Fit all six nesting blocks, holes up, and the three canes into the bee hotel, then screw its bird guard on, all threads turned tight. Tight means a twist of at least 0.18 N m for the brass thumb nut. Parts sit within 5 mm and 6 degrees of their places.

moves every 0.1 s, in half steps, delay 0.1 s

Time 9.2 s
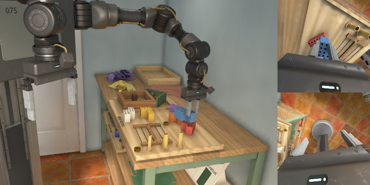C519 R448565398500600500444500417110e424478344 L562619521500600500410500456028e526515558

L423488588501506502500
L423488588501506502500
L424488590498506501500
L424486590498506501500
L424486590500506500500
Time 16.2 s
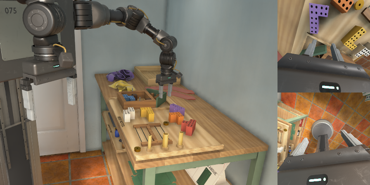C519 R447565398500600500444500417110e424478344 L544623585500600500416500445049e492518598

L578530474502486499500
L548532483502490499500
L523520494
L507508499
hold
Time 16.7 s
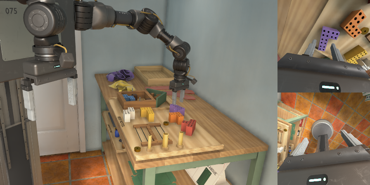C519 R448565398500600500444500417110e424478344 L559629581500600501422500438049e509521583

hold
hold
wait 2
L498498501
hold
hold
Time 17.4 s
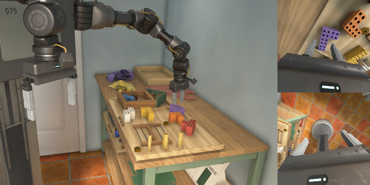C519 R448565398500600500444500417110e424478344 L558629581500600501422501438049e509521583

hold
L499512498
L499522498
L500530500
L503528500499500498460
L500520500500500500460
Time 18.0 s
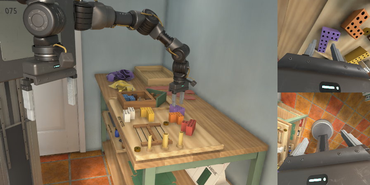C519 R448565398500600500444500417110e424478344 L558633581500600501422501438049e510522582

L500508500500500500460
L500500500500500500467
hold
hold
L499496498
L499478498
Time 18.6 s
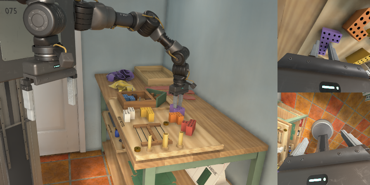C519 R448565398500600500444500417110e424478344 L559635581500600500422501438028e511524580

L500454500
L500426500
L496408501500502500500
L483406501500512500500
L468416506500528500500
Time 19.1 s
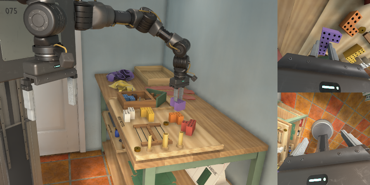C519 R448565398500600500444500417110e424478344 L558623581501600500422501438028e507518586

L448444510501546502500
L433470514501560502500
L425490516500568503500
L422496516498570501500
L423498514500570500500
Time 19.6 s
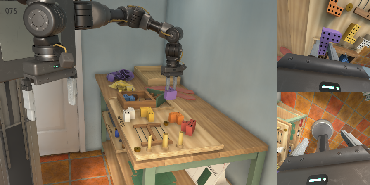C519 R448565398500600500444500417110e424478344 L546610583501600501404501473028e492516598

L423498514500570500500e431504536
L423498514500570500500e432504534
L423500514498570501500e429502531
L425500516501570502500
L425500516501572502500
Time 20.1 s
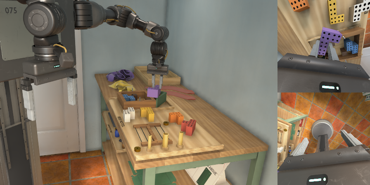C519 R448565398500600500444500417110e424478344 L527610587501600500405501532028e475516607

L423498514500570500500
L423500514498570501500e429492518
L423502514500570500500
L425508516500570500500
L431520514500564500500
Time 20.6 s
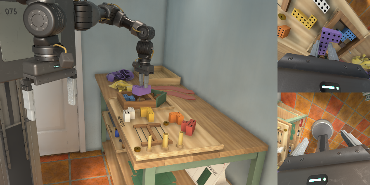C519 R448565398500600500444500417110e424478344 L508610591501600500440500580028e458514612

L442534512498552501500e458502506
Re502500499 L465542505500532500500e481514503
L487542503e499520498
L498528501
hold
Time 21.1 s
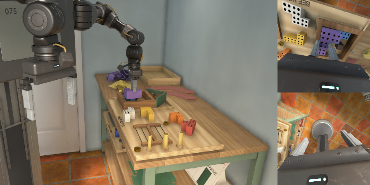C519 R447565398500600500444500417110e424478344 L497618593501600500474500596028e450515613

L502498499500500500500
hold
L499498498
hold
hold
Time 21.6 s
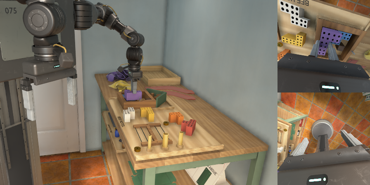C519 R447565398500600500444500417110e424478344 L497620593501600500474500596028e450515613

L502500499
hold
hold
hold
L498502501
L498504501
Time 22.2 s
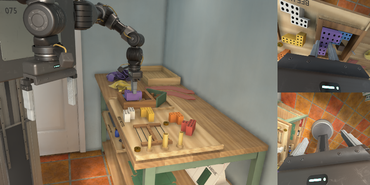C519 R448565398500600500444500417110e424478344 L497620593501600500474500596028e451515613

L498504501498500501500
L499506498
L499508498
L500510500
L500510500
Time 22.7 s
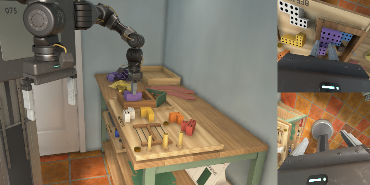C519 R448565398500600500444500417110e424478344 L497621593500600499474501596028e451516613

L498510501
L500510500
L500510500
L499510498
L499510498
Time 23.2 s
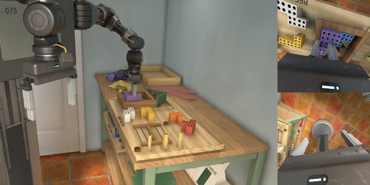C519 R448565398500600500444500417110e424478344 L497624593500600499474501596028e452517613

L499510498
L499512498
L500512500
L500510500
L500510500
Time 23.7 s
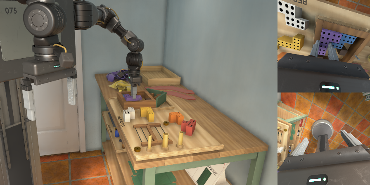C519 R448565398500600500444500417110e424478344 L497627593500600499474501596028e453518613

L500510500
L500510500e497512500
L499510498e497512500
L499508498
hold
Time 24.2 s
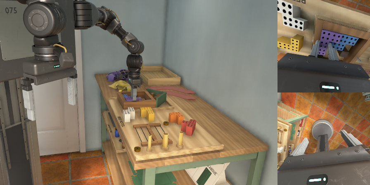C519 R448565398500600500444500417110e425478344 L497630593500600499474501596028e454520612

L500502500
L500500500
hold
L500500500500500500510
L500500500500500500508
hold
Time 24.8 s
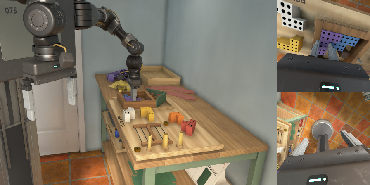C519 R448565398500600500444500417110e424478344 L497631593500600499474501596035e454521612

hold
L499496498
L498480491502502499500
L498464478
L494462443502504499500
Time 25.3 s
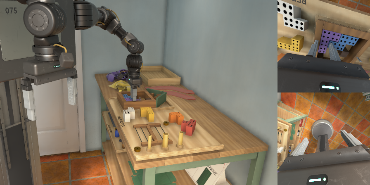C519 R448565398500600500444500417110e424478344 L497628592501600500474500597036e454520612

L491474411500508500500e530500493
L490494391500510500500e555510488
L492510394500510500540
L496528420500506500540e586502478
L496534451498504501540e576496476
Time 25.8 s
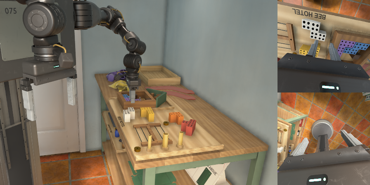C519 R448565398500600500444500417110e424478344 L495626570501600500481500598044e463519611

L495526478498502501527
hold
L497502500500500500500
hold
hold
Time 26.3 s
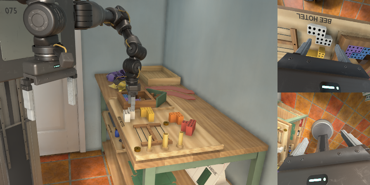C519 R447565398500600500444500417110e425478344 L494630566501600500482500598079e473519608

hold
hold
hold
L500498500
hold
L500502500
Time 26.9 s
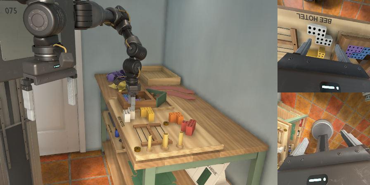C519 R447565398500600500444500417110e424478344 L494630566501600500482500598079e473519607

L500516500e518498493
L500530500e537496485
L500538500e552494478
L500538500e555494475
L498526501
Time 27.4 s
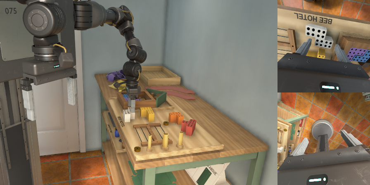C519 R447565398500600500444500417110e424478344 L494635566501600500482500598079e479518605

hold
hold
L500498500500500500460
L500500500500500500460
L502500499500500500460
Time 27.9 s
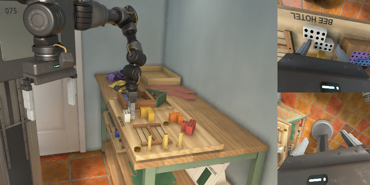C519 R447565398500600500444500417110e424478344 L494638566501600500482500598079e484518603

L500500500500500500460
L500500500500500500490
L500500500500500500490
L499496498500500500490
L499476498
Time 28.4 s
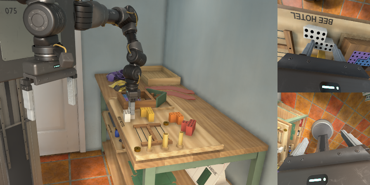C519 R447565398500600500444500417110e424478344 L494638566500600500482500598058e484518603

L499452498e466480518
Re500500500 L499422498e454462523
L500402503
L504400523500498500500
L511414548
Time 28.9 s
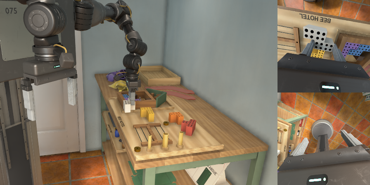C519 R448565398500600500444500417110e425478344 L494622566501600500482500598058e475512607

L518446581500496500500
L526474606500494500500e436478514
L529494616500494500500e451488510
L531498618500494500500e468492506
L531500618502494499500e486496502
